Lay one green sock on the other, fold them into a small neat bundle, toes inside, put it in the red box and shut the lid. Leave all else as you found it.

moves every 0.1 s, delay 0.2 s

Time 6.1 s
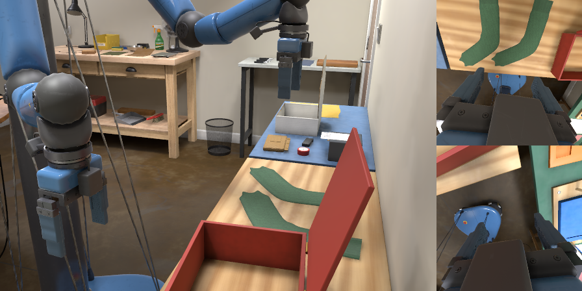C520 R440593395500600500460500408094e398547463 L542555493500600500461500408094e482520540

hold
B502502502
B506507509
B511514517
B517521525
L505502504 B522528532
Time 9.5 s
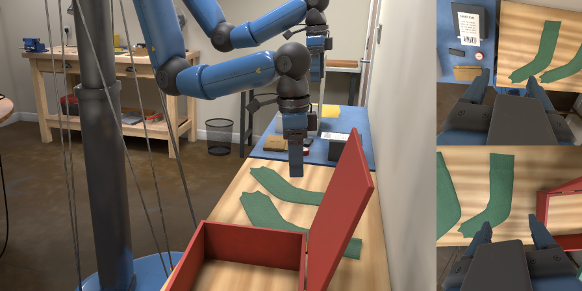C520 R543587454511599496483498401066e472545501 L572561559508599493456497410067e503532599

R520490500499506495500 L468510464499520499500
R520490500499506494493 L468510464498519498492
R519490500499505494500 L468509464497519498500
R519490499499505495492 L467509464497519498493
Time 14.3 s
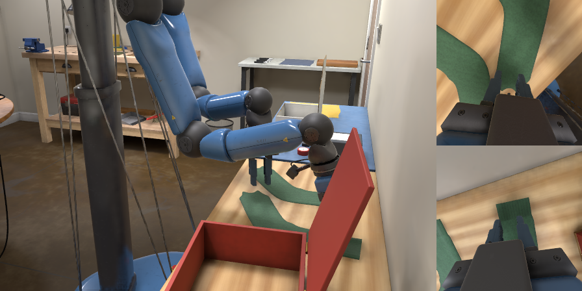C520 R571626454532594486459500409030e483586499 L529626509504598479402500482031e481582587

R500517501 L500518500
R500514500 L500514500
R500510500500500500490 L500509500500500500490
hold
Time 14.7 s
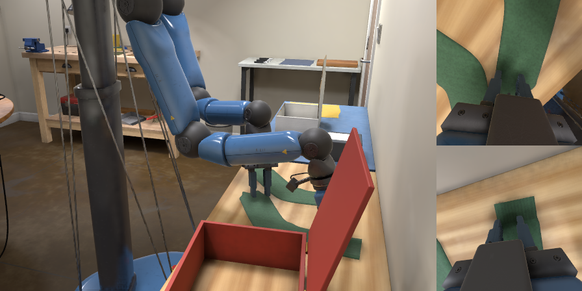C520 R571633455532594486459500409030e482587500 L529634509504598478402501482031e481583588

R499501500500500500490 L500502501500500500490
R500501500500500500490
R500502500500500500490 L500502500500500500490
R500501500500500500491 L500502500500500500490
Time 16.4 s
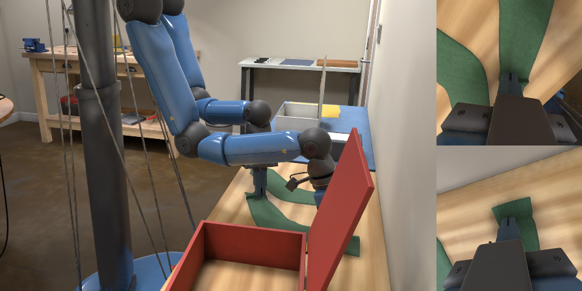C520 R572628456533593486459500409002e482587500 L529629511504598479402501482004e481583588

R507457526 L502459521
R507463532500499500500 L502463526
R506477541500495500500 L499475534500496500500
R505489548500493500500 L496486543499492500500
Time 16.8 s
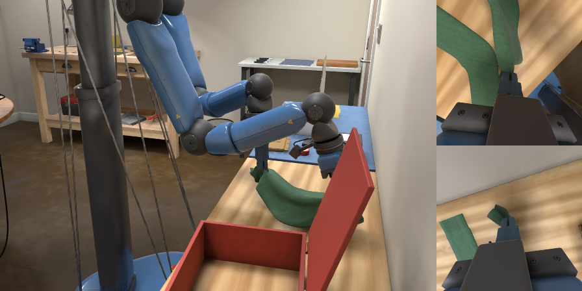C520 R575610467533593486460500408002e487585503 L530611520505598478402501482004e482584591

R504497552500492500500 L495497548499491499500
R505502552500492500500 L496506546499491499500
R508514543501494500500 L501518536500494501500
R510526531501497500500 L507528524502498502500
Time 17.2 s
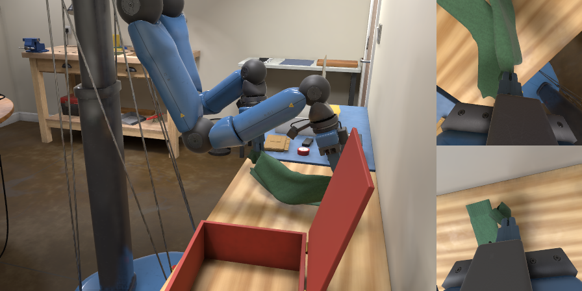C520 R577607490534593489471499404002e486587510 L529609539509597477405502470004e475590604

R512532520 L511532516
R513532514 L512530513
R513528513 L512525513
R512524514 L511522513
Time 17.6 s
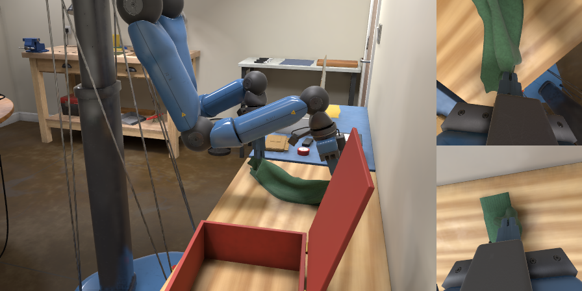C520 R582620500534594491473500404002e485587513 L533622548507598479405500468004e472592610

R510519513 L509517511
R509515511 L508514509
R510512510 L508512508
R509510509 L507511508
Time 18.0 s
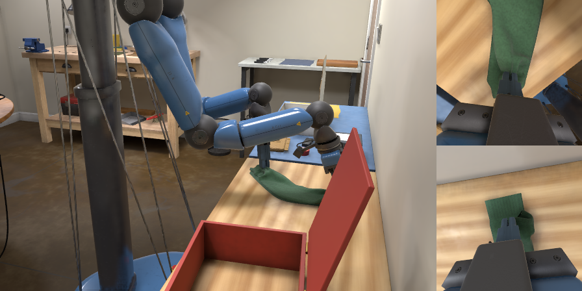C520 R587630506534594491473500404002e488586515 L537630553507598479405500468004e472592612

R505506505 L504507505
R501502502 L501502502
hold
L500499500
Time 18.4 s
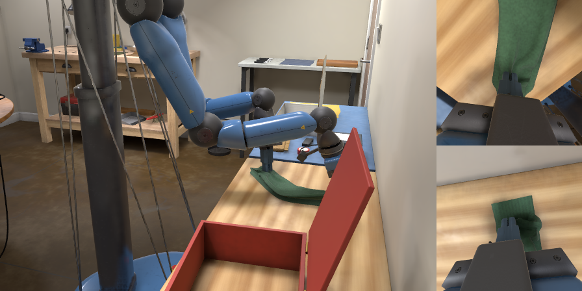C520 R590633508534593491473500404002e490585516 L540633555507598479405500468004e472592613

R500500500500500500522 L500500500500500500521
R500501500
R500501500500500500540 L500501500500500500540
R500500500500500500540
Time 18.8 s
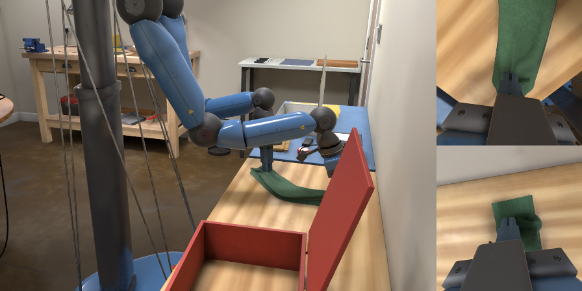C520 R590633508534593491473500404002e490585516 L540633555507598479405500468015e472592613

R500499500500500500540 L500499500
L500498500
R499495500500500500512 L501495501
R495480502 L503480505
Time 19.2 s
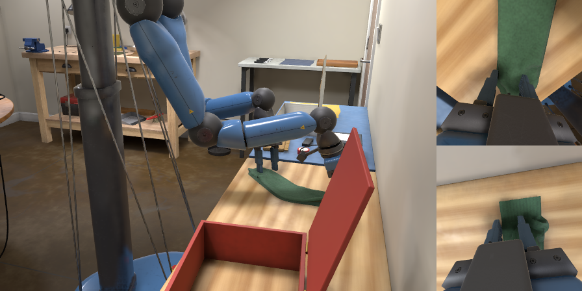C520 R590633509534593491473500404044e490585516 L540633555507598479405500468044e472592613

R488467505500499501500 L506466512
R479468515500495503500 L510468527500500499500
R470478526500491505500 L514478541500500497500
R464488535499489507503 L516486549500500497500
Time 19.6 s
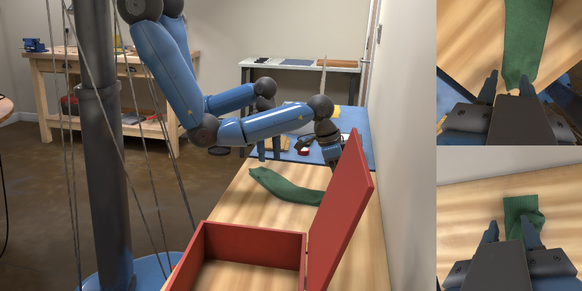C520 R584621512533594492477500403045e488586517 L543622562508597479405501468044e474592613

R461497540499487509500 L516490551500500497500
R460501541500486510500 L516491551500500497500
R460501541500486509500 L516491551500500497500
R459502540500486507500 L517491551500500497500
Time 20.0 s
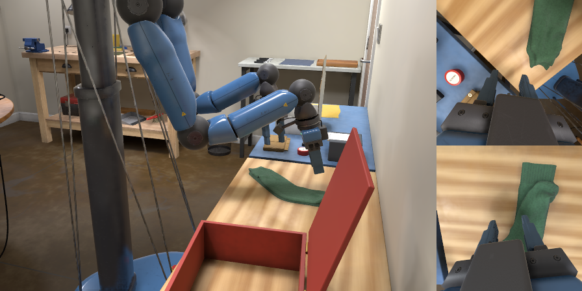C520 R568618528523597496496497400048e480589521 L550616584513597478405505468044e473593619

R459504539500487504500 L515491547501500497500
R459505539499487503503 L509494529501500498500
R459505538499487503504
R459505538500488503500
